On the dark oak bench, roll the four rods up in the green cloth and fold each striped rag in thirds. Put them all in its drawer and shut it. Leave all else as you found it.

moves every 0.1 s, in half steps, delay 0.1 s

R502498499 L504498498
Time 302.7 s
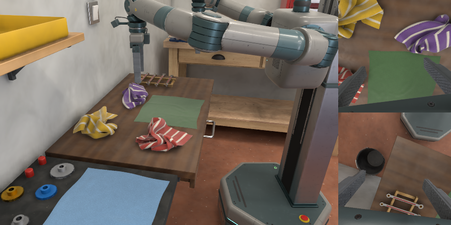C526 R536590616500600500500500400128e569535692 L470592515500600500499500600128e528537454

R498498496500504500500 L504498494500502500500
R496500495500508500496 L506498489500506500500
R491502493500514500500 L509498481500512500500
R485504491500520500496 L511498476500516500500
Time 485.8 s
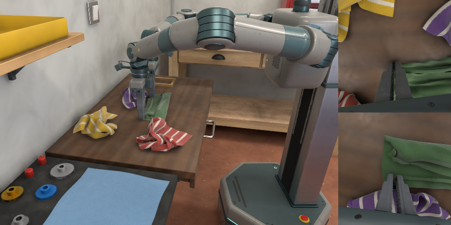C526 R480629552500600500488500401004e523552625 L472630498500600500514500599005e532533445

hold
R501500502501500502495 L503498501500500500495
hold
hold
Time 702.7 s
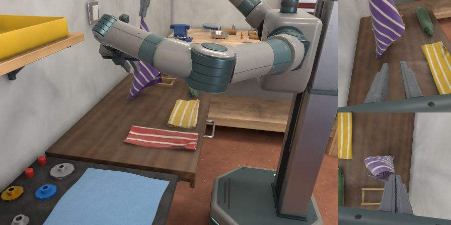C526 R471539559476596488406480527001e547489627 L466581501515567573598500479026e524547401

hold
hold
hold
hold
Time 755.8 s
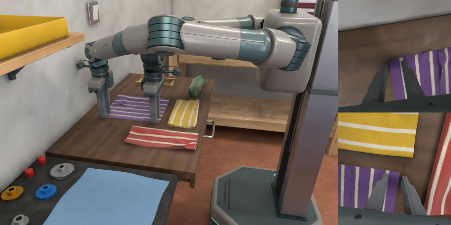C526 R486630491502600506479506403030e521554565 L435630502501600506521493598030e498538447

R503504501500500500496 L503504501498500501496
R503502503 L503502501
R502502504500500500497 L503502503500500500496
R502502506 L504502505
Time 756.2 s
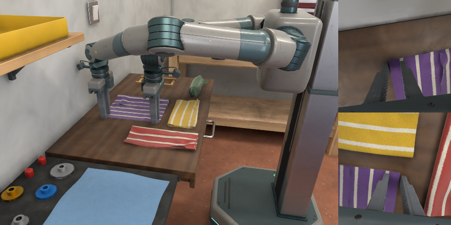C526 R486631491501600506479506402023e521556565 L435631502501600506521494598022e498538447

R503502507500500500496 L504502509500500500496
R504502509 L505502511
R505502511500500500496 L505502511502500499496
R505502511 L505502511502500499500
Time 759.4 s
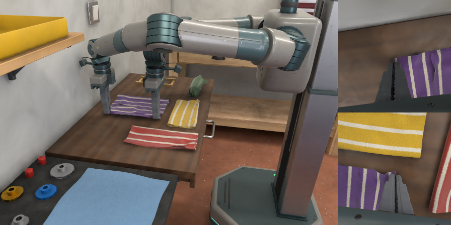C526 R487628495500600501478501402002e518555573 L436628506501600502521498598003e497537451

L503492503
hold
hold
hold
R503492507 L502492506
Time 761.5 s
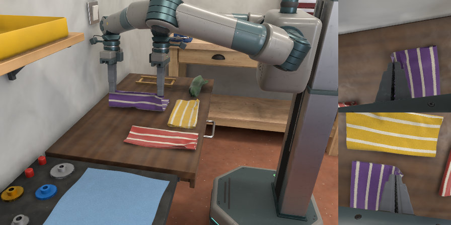C526 R491612515498599488479488403002e517547604 L440613526496599489521512597003e497525471

R512504543488500503500 L511502541488500503500
R512510543487500501500 L513510540486500504500
R511516541486500502500 L512516538486500504500
R511522541486500502500 L510522539486500504500
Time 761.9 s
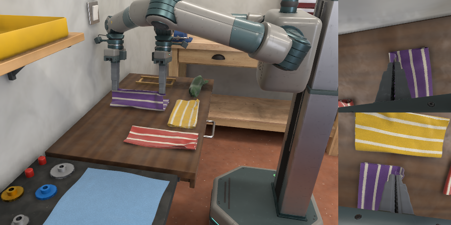C526 R492613522496598481479481404002e519550616 L441614532495598481521519596003e497525481

R511526541486500504500 L510524539486500504500
R511530541486500504500 L510526539484500504500
R510532539486500504500 L512530538484500504500
R509532537486500502500 L510530535486500504500e498546562
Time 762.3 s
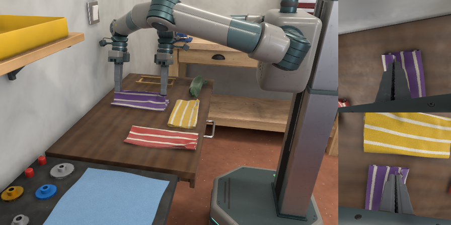C526 R494618529494596473479472406002e522557628 L443619539493596473520528594003e497528492

R508532536486500504500 L509530533488500503500e500546556
R507530532488500503500 L508528529488500503500e503544553
R506528526490500502500 L507526527491500504500
R505522522492500501500 L507520523491500504500
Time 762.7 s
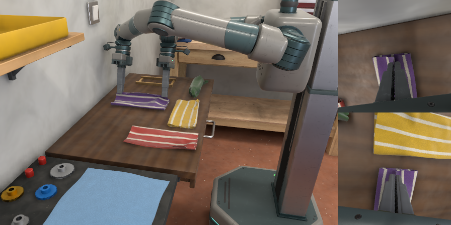C526 R494623534493594467480466408002e525562635 L443623543492594467520534592003e497533498

R505518517 L504516516
R503510512496500502500 L504508509496500502500
L503504503
hold
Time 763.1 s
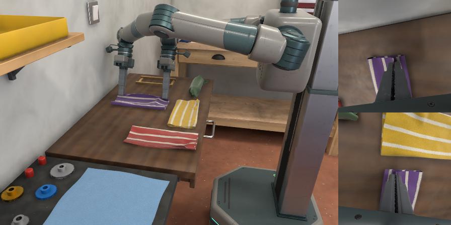C526 R495626537492593464480463409002e528566641 L444626546491593464519537591003e497537504

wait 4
L503498497
R503498497
hold
L501498497
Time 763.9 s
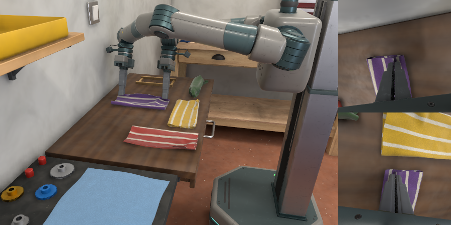C526 R495626537492593464480463409002e528566641 L444626546491593464519537591003e497537504

hold
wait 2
R503502501 L503502501
R502504506500500500510 L504504505500500500504
R504506509502500499505 L504504509
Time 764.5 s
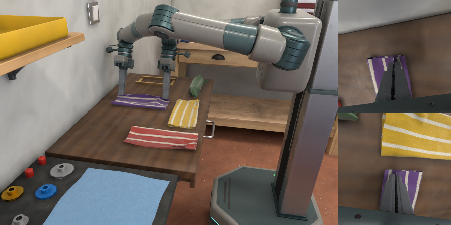C526 R495626536492593464480463409002e528566641 L444626546491593464519537591003e497537504

R505504511504500500505 L505502511504500498505
R505502511506500500500 L505502513508500499500
R505500511510500498504 L505500513512500497505
R505500513514500496500 L506500515514500498500
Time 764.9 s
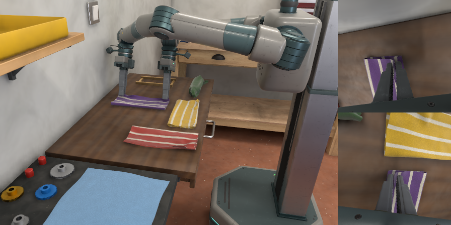C526 R495627538492594466480465409013e528565641 L444627548491594466519535592013e497538504

R504502516518500497504 L506500515516500497504
R504502516518500497500 L506500515518500497500
R504500514518500497504 L506500515518500497504
R505498513518500497500 L506500515518500497500
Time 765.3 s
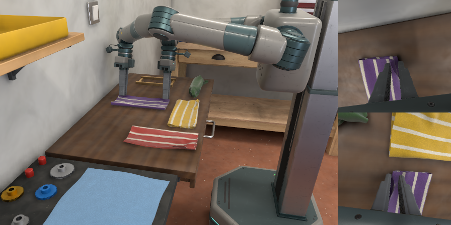C526 R496628541494597474479474406021e526562638 L445628551493597475520526595020e496538499

R505498513516500497500 L505498513516500497500
R505490513514500496500 L504488516514500496500
R505478513512500497500 L505478513512500497500
R504464514510500498500 L505464513510500498500e502484495
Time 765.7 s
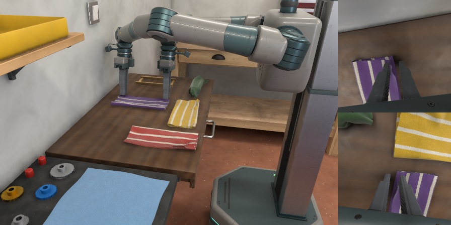C526 R496628543496598482479482404021e525559635 L446627553495598483520518596020e496538496

R506454510510500498500 L506454510510500498500
R513444505510500498500 L512442503514500496500
R522438500512500497500 L521436498517500495500
R526438495512500497500 L526436494520500496500
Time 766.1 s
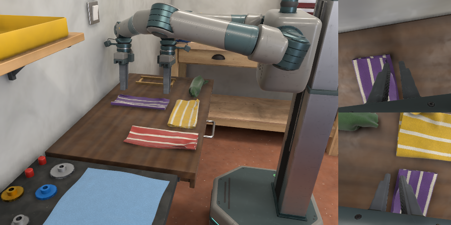C526 R498620545497599489479488403021e524552633 L447620555496599490521510597020e496532491

R529444492512500497500 L530442494518500497500
R522460495 L524462494514500496500
L514478498
R506492500
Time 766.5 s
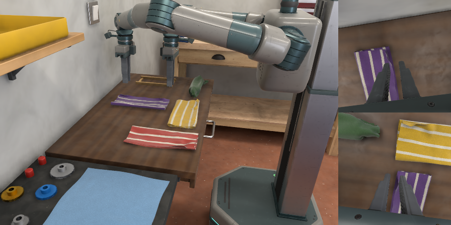C526 R501611544498600494479494402021e523546630 L451611554498600500521501598020e496528482

hold
hold
hold
B498502500
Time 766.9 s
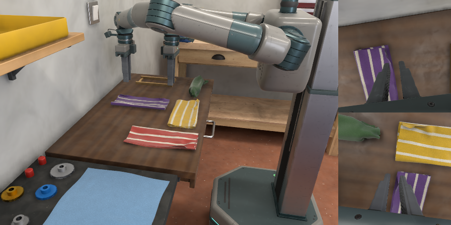C526 R502611544499600495479494402021e523545629 L451611554499600500521500598020e496528482

B491507500
B480513499
B470520499
B462526500
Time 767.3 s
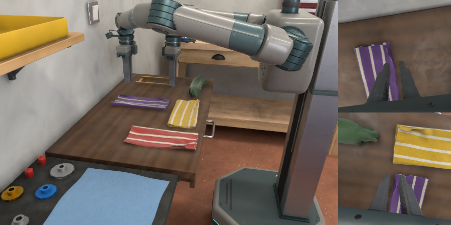C526 R506612540499600494478494403021e530545623 L455612550499600500521500598020e503528475

B456531499
B451535499
B449536499
B449536499
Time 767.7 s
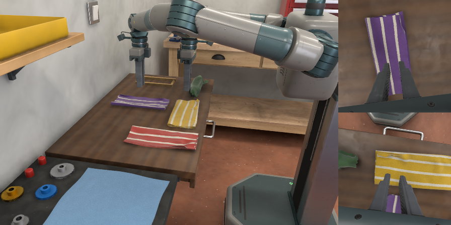C526 R521611524499600494478494403021e543545609 L470611534499600500521500598020e515528462

B450535499
B454532499
B460528499
B468523499
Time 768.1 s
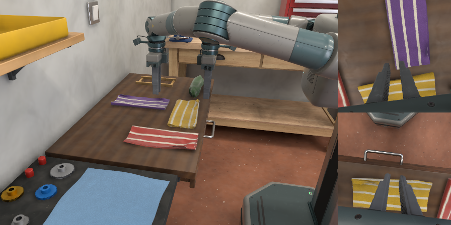C526 R541611502499600495478495403021e564545587 L491611513499600501521500598020e536528439

B477516500
B486509500
hold
hold
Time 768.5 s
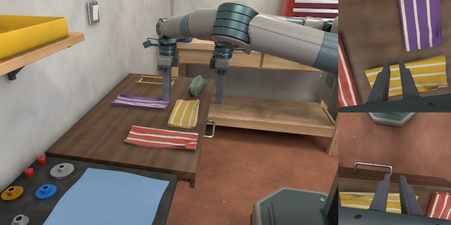C526 R549611495499600495478495403021e571546581 L498611505499600501522500598020e542529434

hold
hold
L505494496
hold
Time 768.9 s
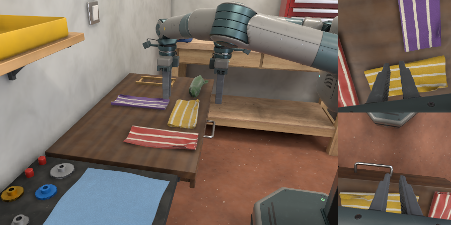C526 R548611495499600495478494403021e570545581 L497611506499600500522500598020e542528434

hold
hold
hold
hold
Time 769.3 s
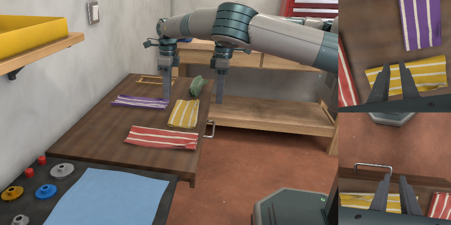C526 R548611495499600495478494403021e570545581 L497611506499600500522500598020e542528434

R505500502501506502500 L504498494
R506504504503512501500 L504498490
R508508508503518503500 L504498483
R509510511503524503500 L504498479502500499500
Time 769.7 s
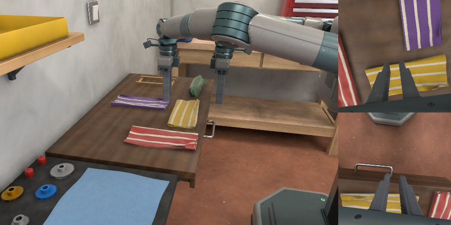C526 R549612496498600495474495404021e570545581 L498611505499600500522500598020e542528432

R512512512503530503500 L504498474
R513512514504534505500 L505498472
R515514515504538505500 L507496469502500499500
R516516517507540506500 L508496466
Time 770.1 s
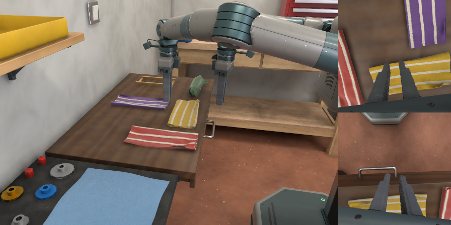C526 R550614498496600498460496408021e571545582 L498611501499600501522499598020e542528428

R516518517505542507500 L507498465502500499500
R516520517505544507500 L509498464502500499500
R514520518505544507500 L509498464
R515522520506546508500 L509498464503500497500
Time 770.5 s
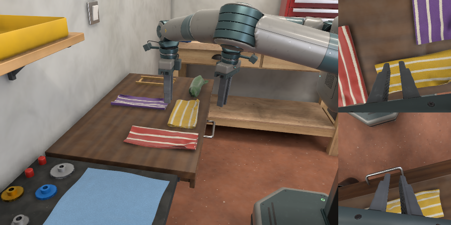C526 R553617501492600503437497422021e571545582 L499611495499600503522498598020e542528420

R514522518504544509500 L509498466e504500468
R513522516502544510503 L509498466
R511520515502542510500 L509498470502500499500
R508520514502540510500 L508498473
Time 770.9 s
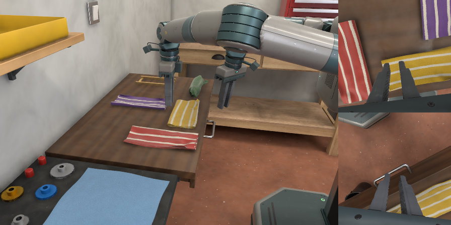C526 R554621504488599507420495441024e571547582 L500611489501600504522496598020e543527414

R505522513502538510500 L508500473504500498500
R503524512501538508500 L511500474504500498500
R501526513502540510500e496510491 L511500476504500498500
R498528512502540510500 L514500477504500500505
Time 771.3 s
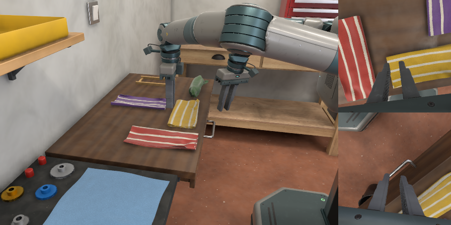C526 R555625505485598511410491458024e570548582 L501611485501600506521494597020e544527410

R498530512501540513500 L512502477504500500500
R497532512501540513500 L513502475506500500500
R496532510499540513500 L512504477506500498500
R494532511499540513500 L512504477506500498500
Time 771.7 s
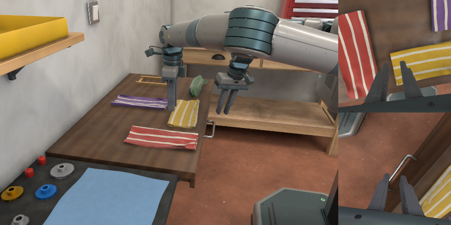C526 R554630508482597516403485482024e570551580 L503612481501600509522491597025e545528402

R496532510498538512500 L513504479
R496530510498536512500 L514504481504500498507
R495528509498532512500 L513502484504500498500
R495526509500528511500 L511502485504500498500
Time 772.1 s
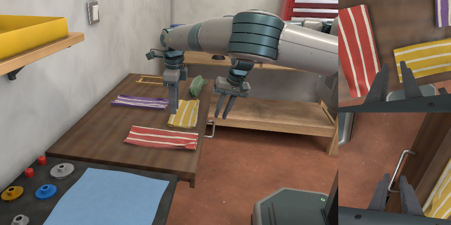C526 R553636509479596520403478504024e569556579 L505613477502599511521489597032e546530397

R496520506499522509500 L510502487504500498500
R498516505499518507500 L507502491
R500508504500512504500 L504500494
L504498498
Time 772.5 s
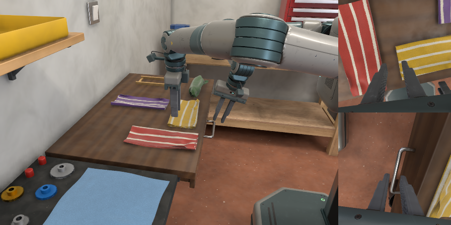C526 R552640510477595522405473517024e569559578 L506614475503599513521486597032e547531394

hold
hold
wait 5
R499508503
R498518505
